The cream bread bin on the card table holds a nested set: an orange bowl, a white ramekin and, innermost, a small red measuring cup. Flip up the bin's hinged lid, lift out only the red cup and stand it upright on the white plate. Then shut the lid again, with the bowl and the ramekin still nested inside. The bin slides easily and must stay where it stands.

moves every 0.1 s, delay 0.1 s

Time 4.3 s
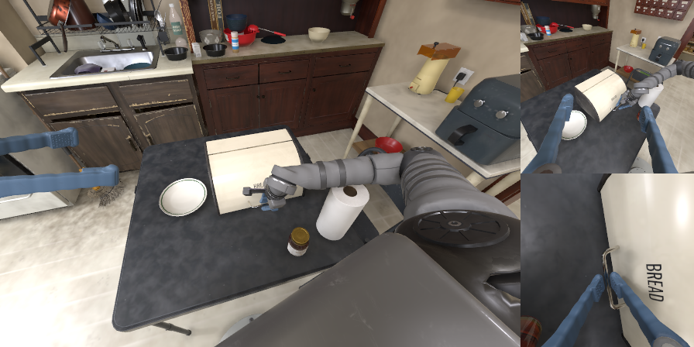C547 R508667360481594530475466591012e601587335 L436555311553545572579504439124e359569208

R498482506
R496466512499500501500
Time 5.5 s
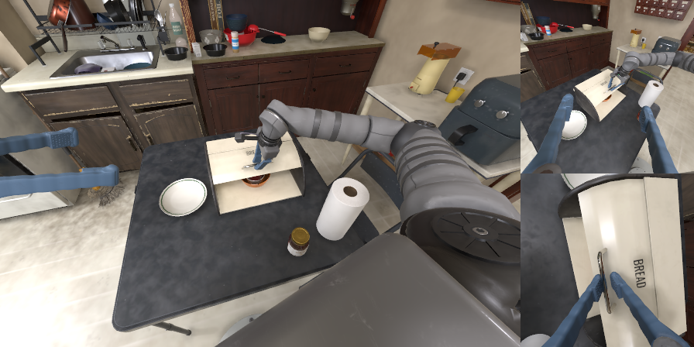C548 R500632389477594526475468591012e592573345 L436554311553545572579504439124e359569207

R485486552
R489492541500500501500
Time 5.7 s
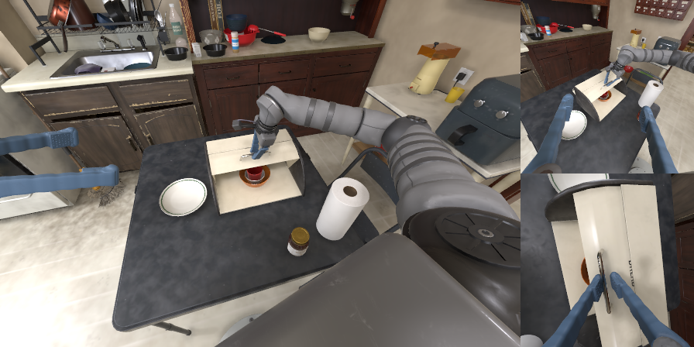C547 R497629399477594525475470592012e587572348 L436555311553545572579504439124e359569208

R492496529
R496498517
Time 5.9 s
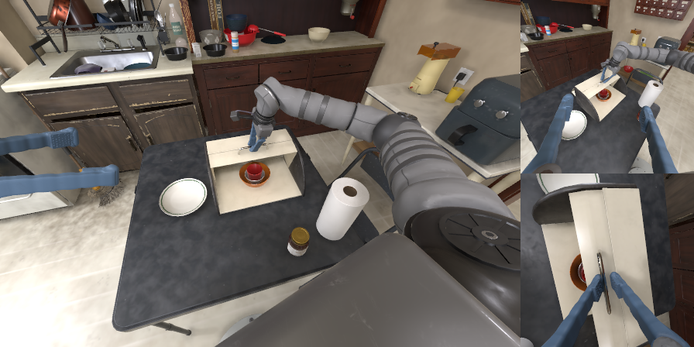C547 R495627405476594524475470592012e583571349 L436555311553545572579504439124e359569208

R498499508501500501500
hold
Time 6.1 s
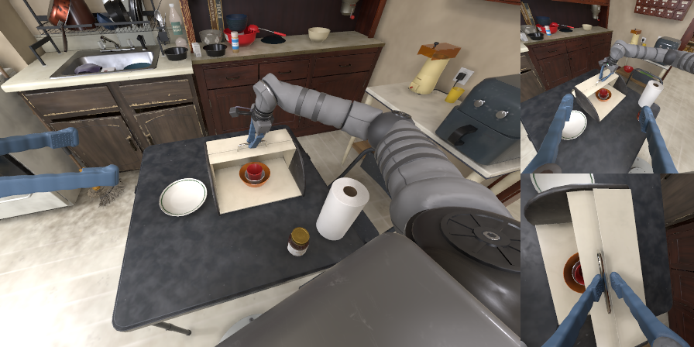C547 R495627408476594524475470592012e582571349 L436555311553545572579504439124e359569208

hold
hold
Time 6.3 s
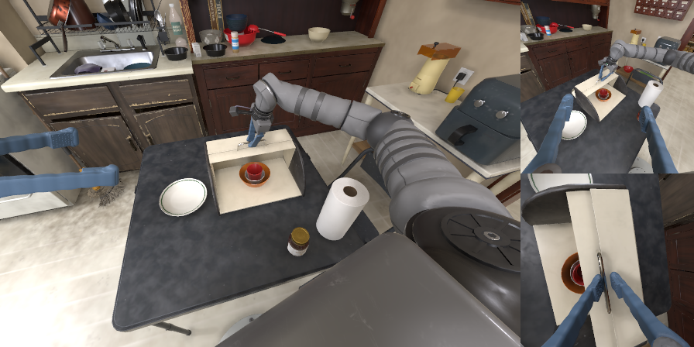C547 R494627408475594525475469592012e582571349 L436555311553545572579504439124e359569208

R502493498500500500513
R504486495500500500519
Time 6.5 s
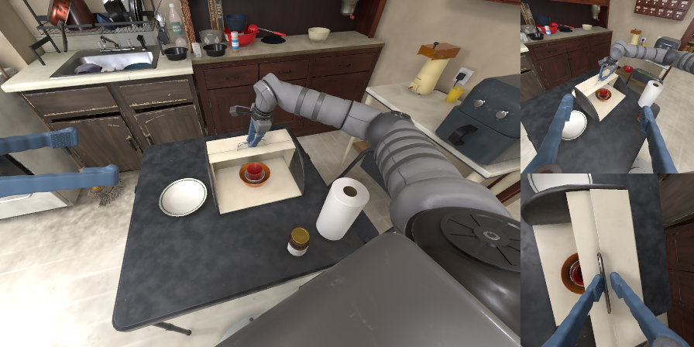C547 R495627408475594525475469592012e582571349 L436555311553545572579504439124e359569208

R507476491500503501500
R509470486500506502526
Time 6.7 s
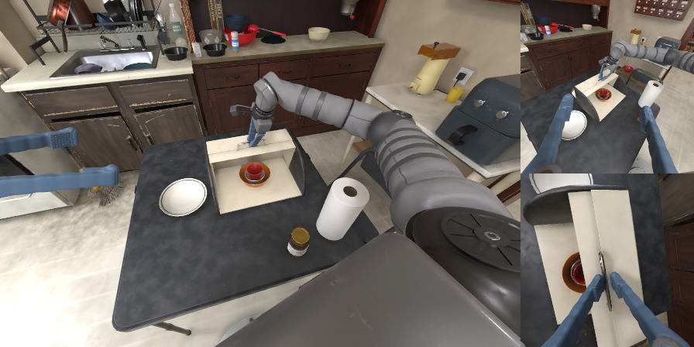C548 R495624407475593525476469592026e584570349 L436555311553545572579504439124e359569207

R509479481499511504500
R507488478498516506507
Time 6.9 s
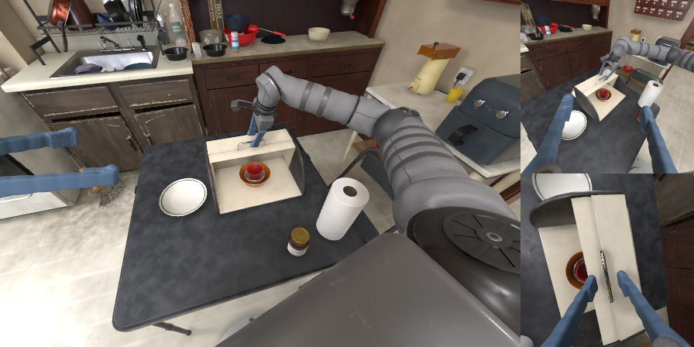C547 R497620405475593526479468593039e585569349 L436555311553545572579504439124e359569208

R506497477498520507500
R506502476498522508506
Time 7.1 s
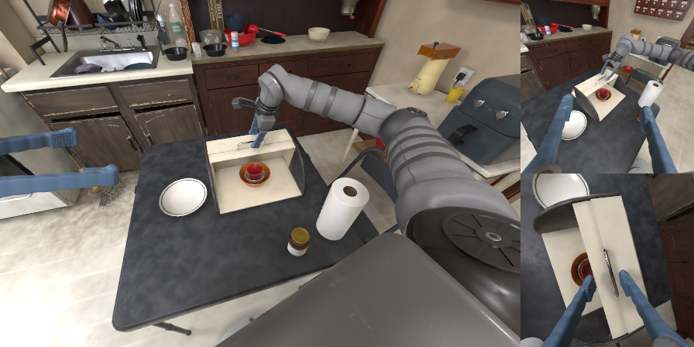C547 R498618402474593528489469594046e588568348 L436555311553545572579504439124e359569208

R506504476498522508500
R505504476499522508507
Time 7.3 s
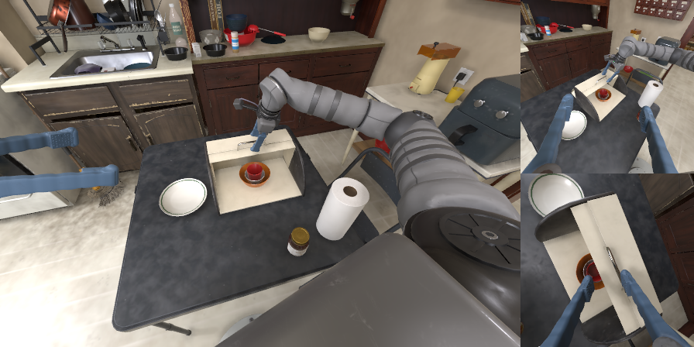C547 R499619397474591531505470595052e593570345 L436555311553545572579504439124e359569207

R505505477499522508500
R505506478498522508506
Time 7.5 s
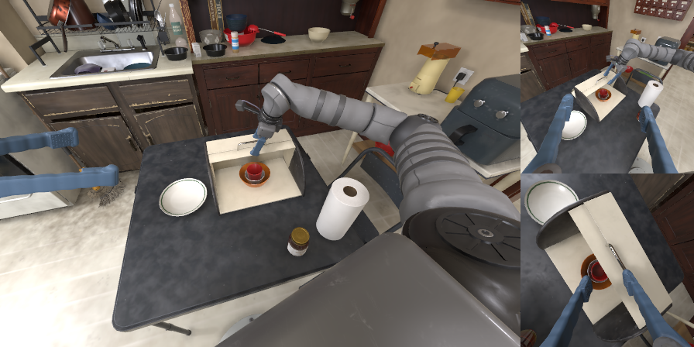C547 R500619393474590534518470594059e595571344 L436555311553545572579504439124e359569208

R505507480498522508500
R504509482498522508506
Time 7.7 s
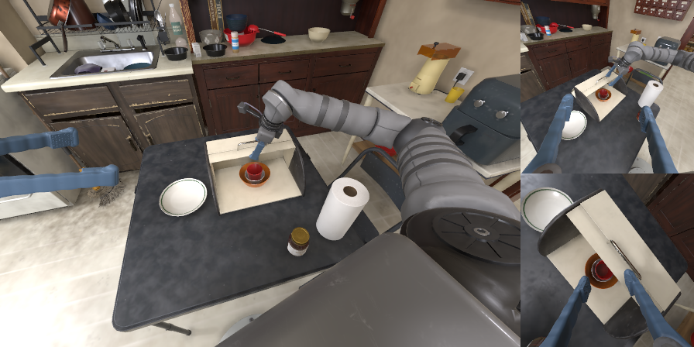C547 R501620390474590536531473591065e597572342 L436555311553545572579504439124e359569208

R503511484499522508500
R503512487499523508505
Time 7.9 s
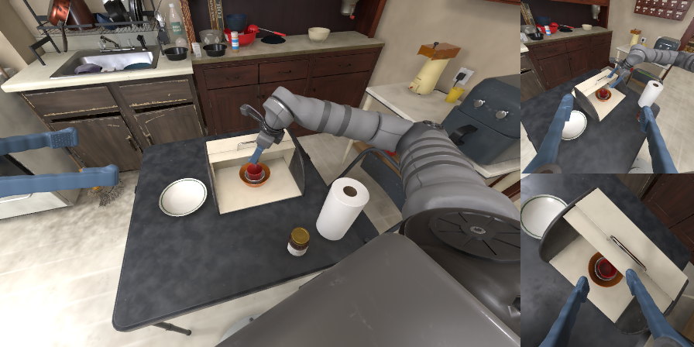C547 R501622387474589539544475586071e598574341 L436555311553545572579504439124e359569207

R503515490499523508500
R502517492498522508504
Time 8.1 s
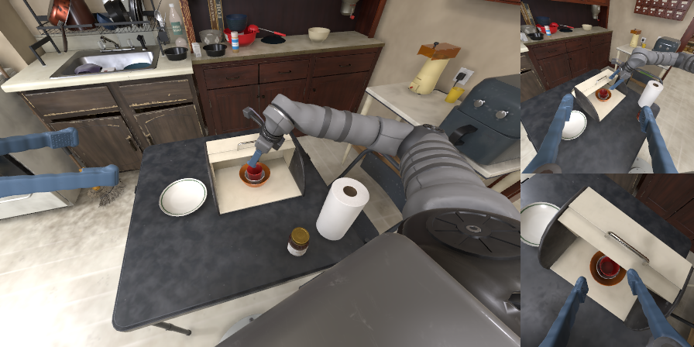C547 R502624385476588541556478580076e599576340 L436555311553545572579504439124e359569208

R502519494498522508500
R501519497498522508504
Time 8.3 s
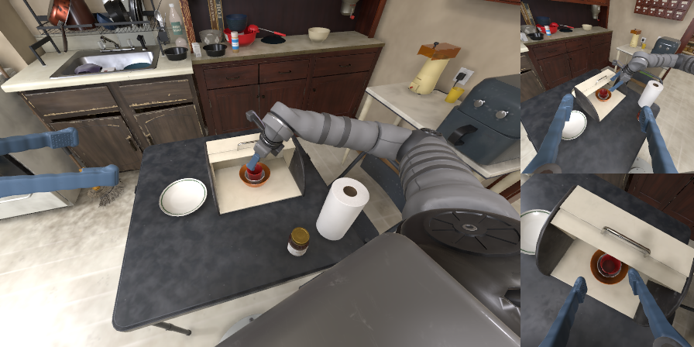C547 R502627384477587543566481573080e599578340 L436555311553545572579504439124e359569208

R501521499499522508500e497506500
R500523501499522508505e496493505
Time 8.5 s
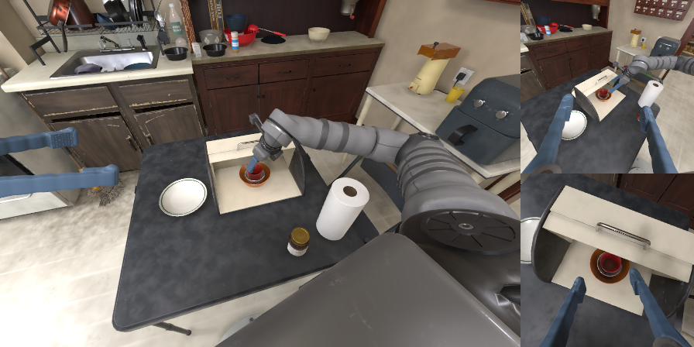C547 R502630384479587545575485564084e598580339 L436555311553545572579504439124e359569208

R500524502499522508500e495481509
R500525503499523508504e492475512
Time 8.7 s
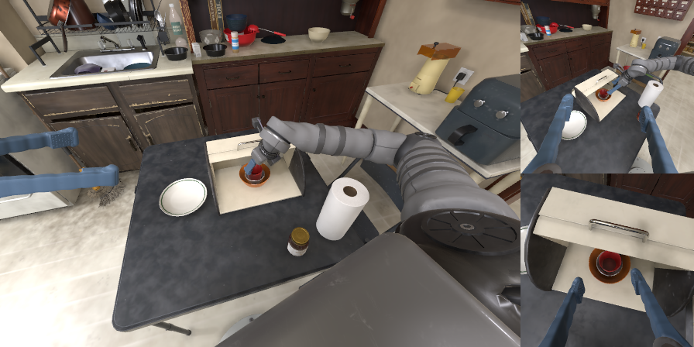C547 R502634384480586548583489554089e597578341 L436555311553545572579504439124e359569208

R500525504498522508500e489473514
R500525505498521508500e486475514
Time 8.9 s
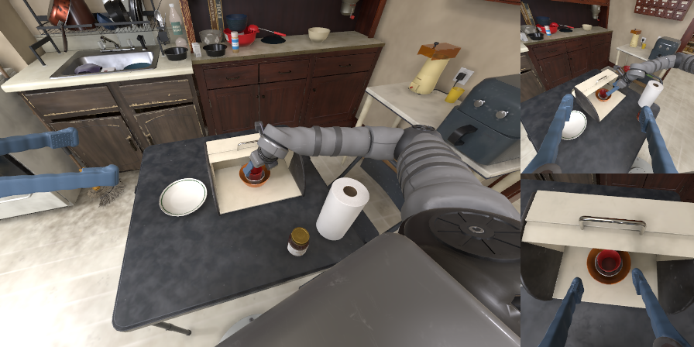C547 R502639384483585549590493543093e596574343 L436555311553545572579504439124e359569208

R500525507499518507500e485481512
R500525508499514505500e486488509
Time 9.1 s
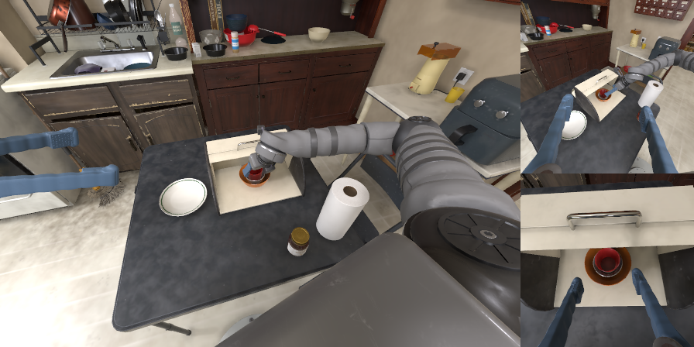C547 R502643385485585550594498533093e593570345 L436555311553545572579504439124e359569208

R500518507e490494506
hold
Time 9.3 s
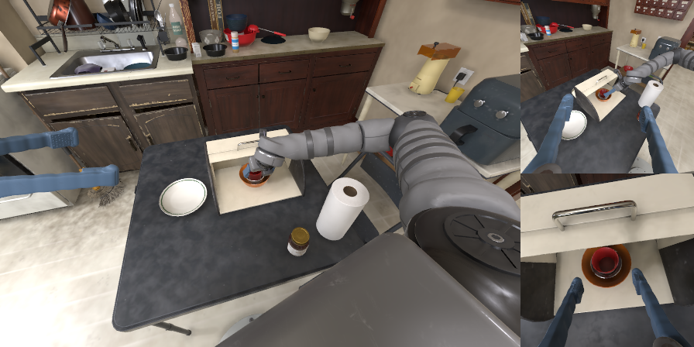C547 R502646387486585551596500527093e591569346 L436555311553545572579504439124e359569208

hold
hold
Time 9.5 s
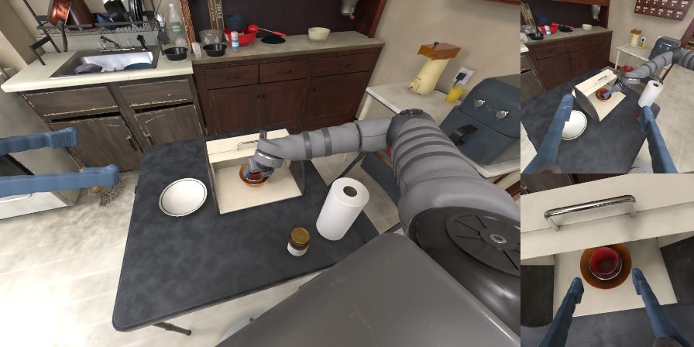C547 R502647387486585551596500526093e591569346 L436555311553545572579504439124e359569208

hold
R496506509
R493512519
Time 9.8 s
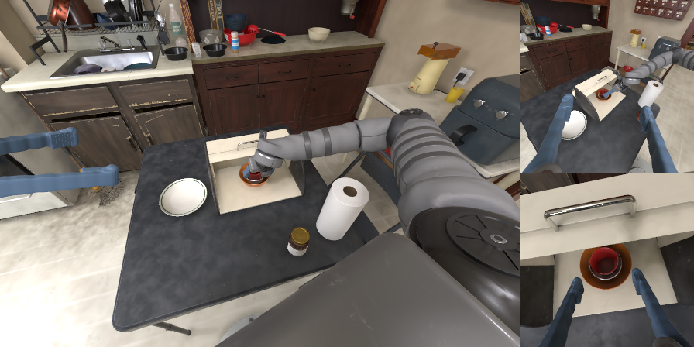C547 R502647388486585551596500526093e591569346 L436554311553545572579504439124e359569208

R489518528
R488520531
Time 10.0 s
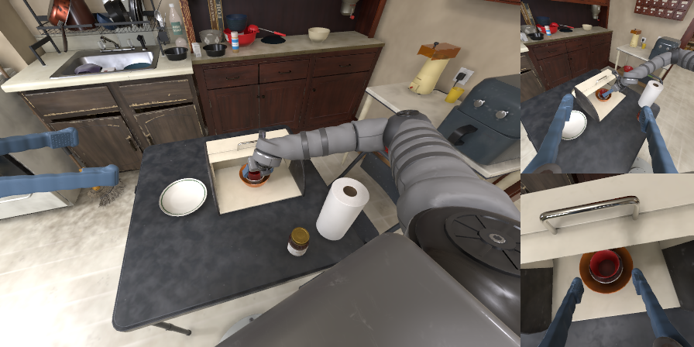C547 R500650392486585551596500526093e588570347 L436555311553545572579504439124e359569208

R490521527
R493521521500500500497
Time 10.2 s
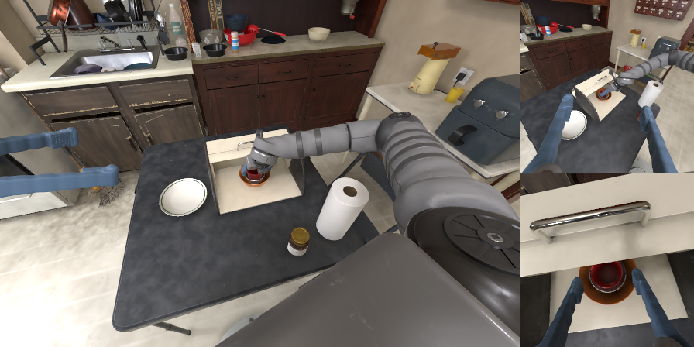C547 R498654397486585551596500526093e585572348 L436555311553545572579504439124e359569208

R495520516
R496518513
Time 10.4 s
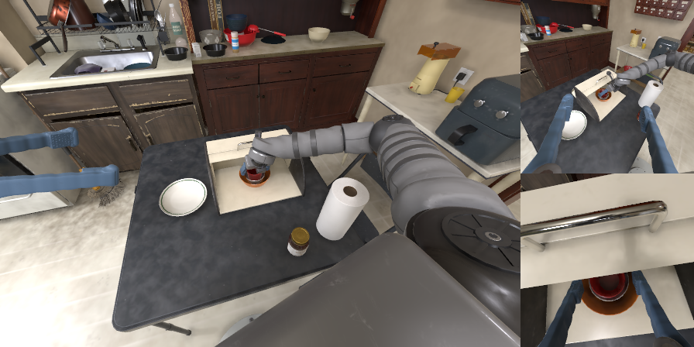C547 R497657400486585551596500526093e583574348 L436555311553545572579504439124e359569208

R498513508
R499507504
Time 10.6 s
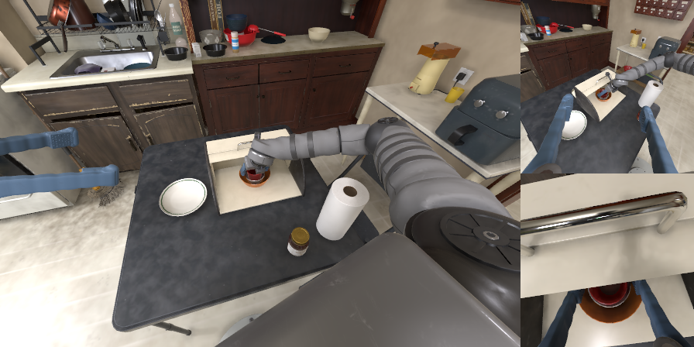C547 R497660402486585550596500526090e581576348 L436555311553545572579504439124e359569208

hold
R500501500501500500472
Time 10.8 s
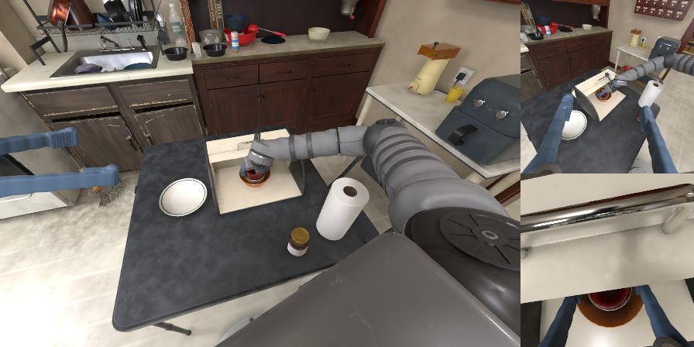C547 R497660402486585551596500526090e581576348 L436555311553545572579504439124e359569208

R500500500
hold
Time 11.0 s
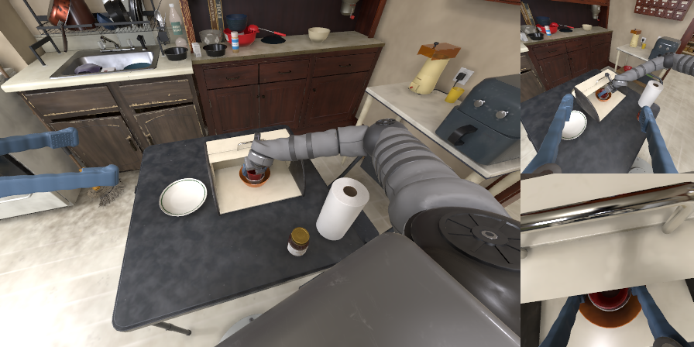C547 R497660402486585551596500526067e581576348 L436555311553545572579504439124e359569208

hold
R500499500
R500492498500500500494
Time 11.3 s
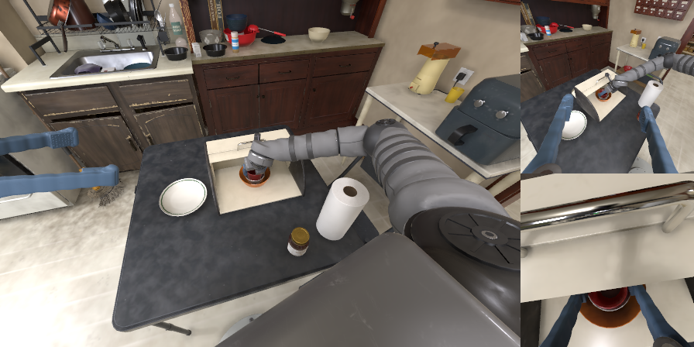C547 R497660402486585551596500526066e581576348 L436555311553545572579504439124e359569208

R501484497
R502476495
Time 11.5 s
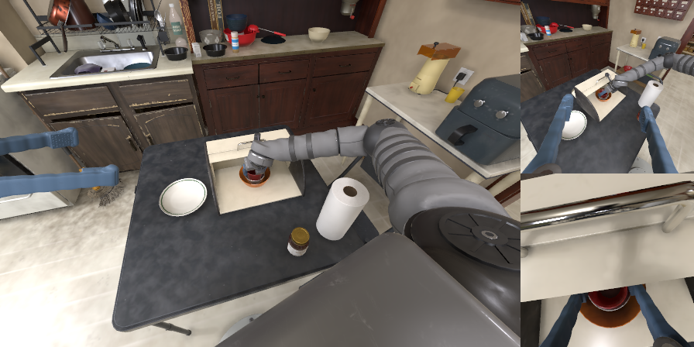C547 R497659401486585551596500526066e582575348 L436555311553545572579504439124e359569208

R502472494
R501471490
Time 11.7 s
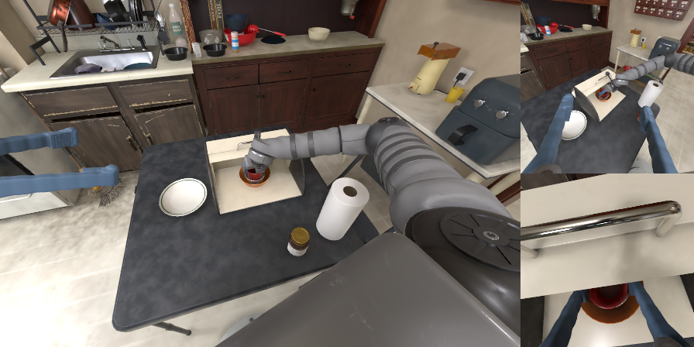C547 R497655401486585551596500526066e583573348 L436555311553545572579504439124e359569208

R500471485499499500500e508482501
R498469475
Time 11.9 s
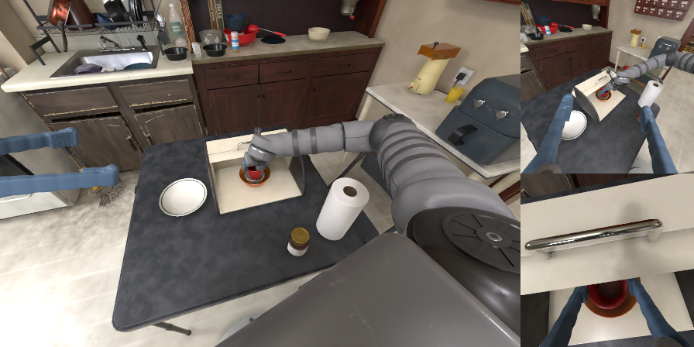C547 R497650399486585551596500526066e585571348 L436555311553545572579504439124e359569208

R495467463499497500500
R492464453500497500500
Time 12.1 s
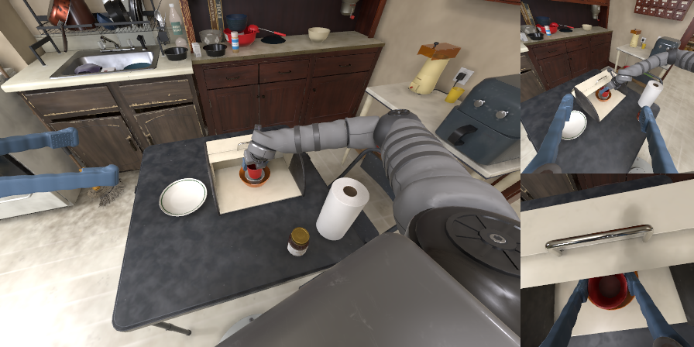C547 R497645395485585551596500527066e586568348 L436555311553545572579504439124e359569208

R489462448500496500500
R482462447500496500500
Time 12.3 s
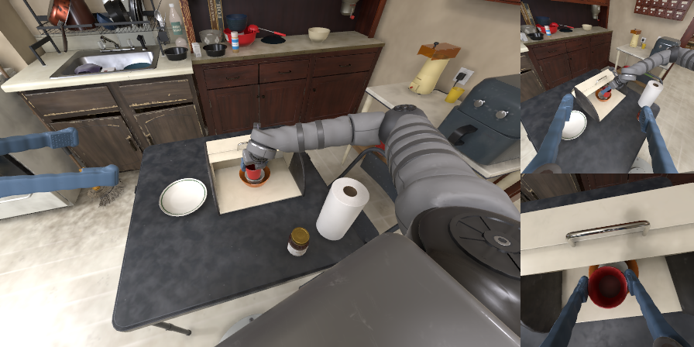C547 R496639387484585551596500529066e587565349 L436555311553545572579504439124e359569208

R474463450499496499500
R462467455499495499500
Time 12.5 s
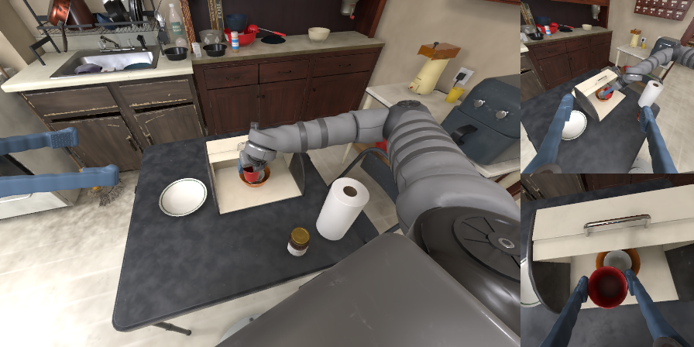C547 R493633379483584551595500531066e585563350 L436555311553545572579504439124e359569208

R452471462499495499500e451483516
R444477469500495500500e441477516
